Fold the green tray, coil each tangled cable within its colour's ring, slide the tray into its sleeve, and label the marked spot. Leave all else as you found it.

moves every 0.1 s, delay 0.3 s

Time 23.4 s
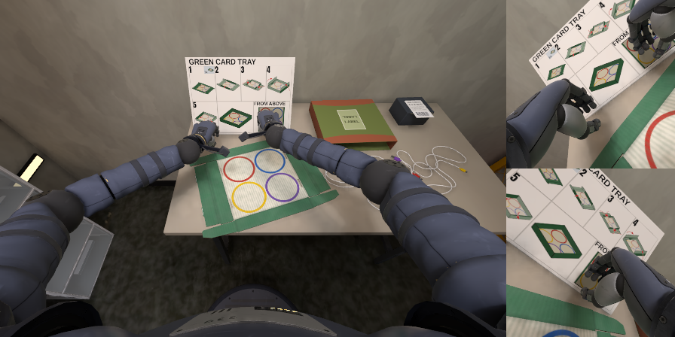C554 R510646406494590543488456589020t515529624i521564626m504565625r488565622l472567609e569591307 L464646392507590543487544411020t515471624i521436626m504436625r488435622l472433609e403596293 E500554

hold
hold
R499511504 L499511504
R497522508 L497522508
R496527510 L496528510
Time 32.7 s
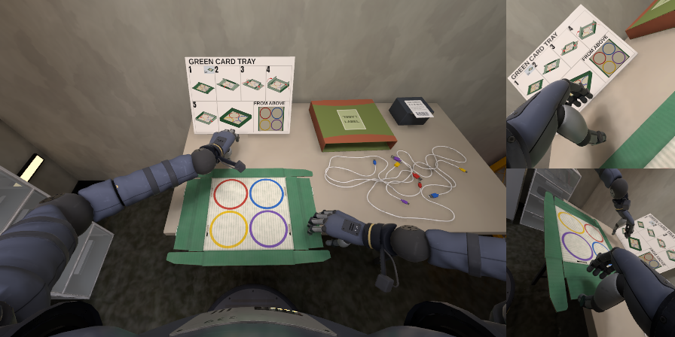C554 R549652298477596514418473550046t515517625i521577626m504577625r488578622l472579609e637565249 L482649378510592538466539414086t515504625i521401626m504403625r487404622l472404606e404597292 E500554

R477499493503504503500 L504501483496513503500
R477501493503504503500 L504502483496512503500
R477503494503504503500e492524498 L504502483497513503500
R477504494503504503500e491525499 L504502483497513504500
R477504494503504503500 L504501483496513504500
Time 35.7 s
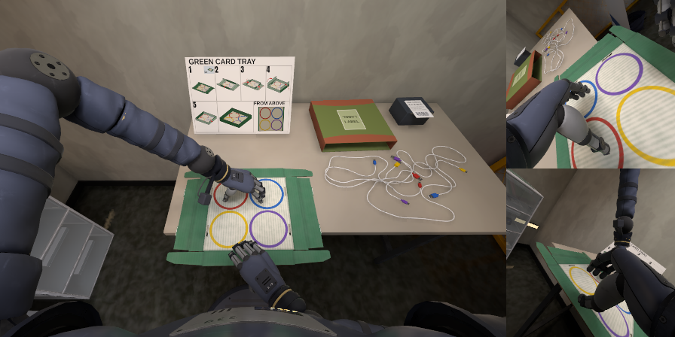C554 R492648280463582544447443563046t515517625i521577626m504577625r488578622l472579609e603618230 L493654330499600500400499500096t515513623i521395624m504394625r487393621l472396602e424542318 E500554

hold
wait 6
R500509500502499502500 L499512500
R501519500504499504500 L498523500
R501527499505498505500 L498525500
R500528499506498506500e498501500 L499519501
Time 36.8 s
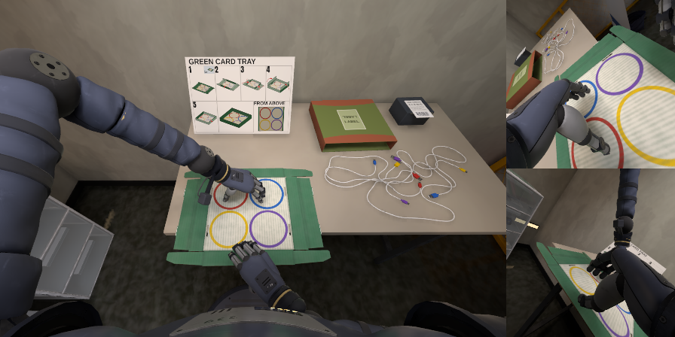C554 R492648280463582545448442562046t515517625i521577626m504577625r488578622l472579609e603618229 L493654331500600500400500500096t515513623i521395624m504394625r487393621l472396602e424544318 E500554

R500525498506498505500 L499512500500500501500m500499501
R500520500504498504500
R501511502502499502500 Lm499499503
R501504502 Lt500499500m499498503
hold
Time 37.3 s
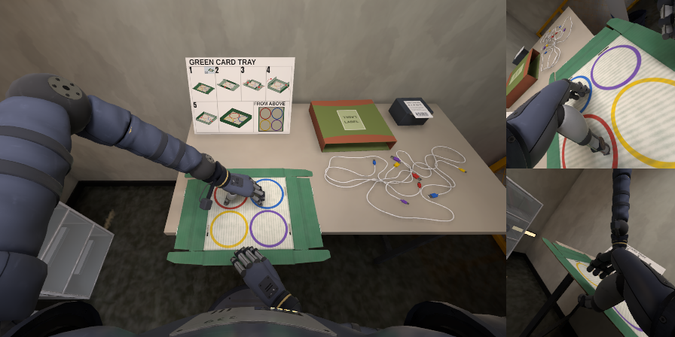C554 R492660280455574551451432555046t515517625i521577626m504577625r488578622l472579609e602618230 L493662332502600501400502500096t515513623i521394624m505395623r487393621l472396602e423551319 E500554

Lm498497502
Lm498497502
hold
R501500503 Lm497497502
R502500504 Lt500498500
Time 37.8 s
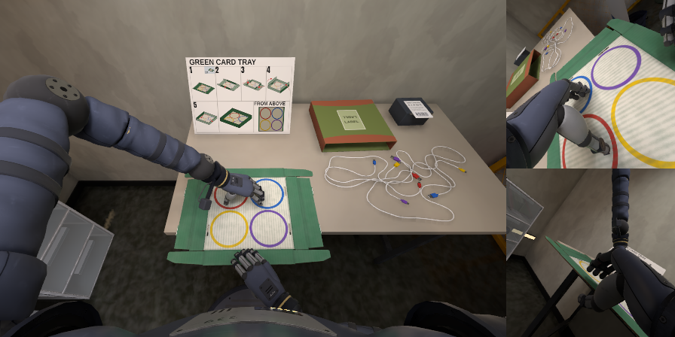C554 R492663280454572552451431553046t515517625i521577626m504577625r488578622l472579609e602619231 L493662332503600501400503500096t515513623i521394624m505395625r487393621l472396602e422552318 E500554

Lm497496502
R501500503
hold
Lt500497500m497496501
Lt500497501
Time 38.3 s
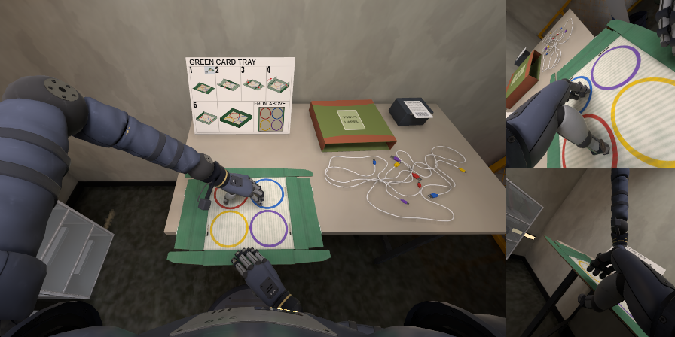C554 R492663281454572552451431553046t515517625i521577626m504577625r488578622l472579609e602619231 L493661332503600501400503500096t515512622i521394624m504394625r487393621l472396602e422552318 E500554

Lt500496501
R501501509
R501500518 Lm497495501
R500495522498502499500
R500488519496505497500 Lm497495500
R499484514493507495500 Lt501497501
R499484512491510494500
